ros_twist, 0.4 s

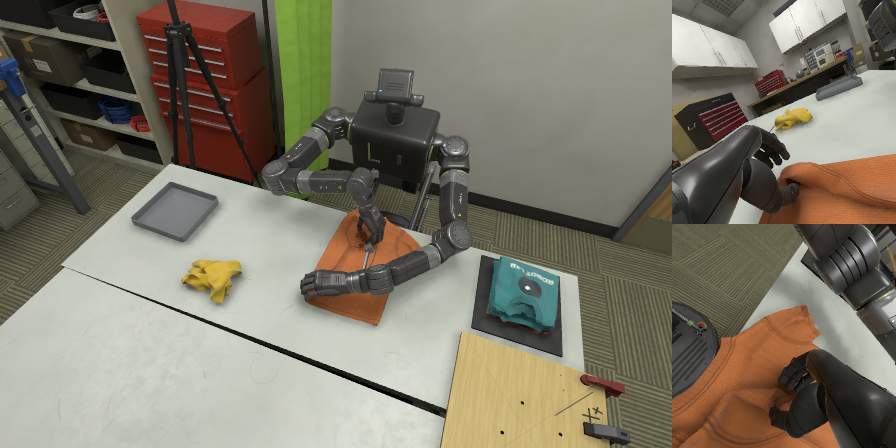R 417 32 39, 0 -32 -95, 9 94 -32, 34, tips 15 22 124, 21 72 125, 4 71 125, -12 72 122, -28 74 109. L 687 -39 38, -1 -54 -84, -40 77 -49, 35, tips 15 -22 124, 21 -72 125, 4 -72 125, -13 -72 121, -28 -74 109. Base. Camera 1280 261 1026, -63 -25 -73, -39 92 2

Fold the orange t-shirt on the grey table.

right_twist: {linear: {x: -0.004, y: -0.004, z: 0.000}, angular: {x: 0.48, y: 0.00, z: 0.00}}
right_gripper: {position: 0.034}
right_thumb: {thumb_x: 0.000, thumb_y: 0.000, thumb_z: 0.000}
right_index: {index_x: 0.000, index_y: 0.000, index_z: 0.000}
right_middle: {middle_x: 0.000, middle_y: 0.000, middle_z: 0.000}
right_ring: {ring_x: 0.000, ring_y: 0.000, ring_z: 0.000}
right_little: {little_x: 0.000, little_y: 0.000, little_z: 0.000}
left_twist: {linear: {x: -0.002, y: -0.006, z: -0.001}, angular: {x: 0.70, y: 0.00, z: 0.00}}
left_gripper: {position: 0.035}
left_thumb: {thumb_x: 0.000, thumb_y: 0.000, thumb_z: 0.000}
left_index: {index_x: 0.000, index_y: 0.000, index_z: 0.000}
left_middle: {middle_x: 0.000, middle_y: 0.000, middle_z: 0.000}
left_ring: {ring_x: 0.000, ring_y: 0.000, ring_z: 0.000}
left_little: {little_x: 0.000, little_y: 0.000, little_z: 0.000}
cmd_vel: {linear: {x: 0.000, y: 0.000}, angular: {z: 0.000}}
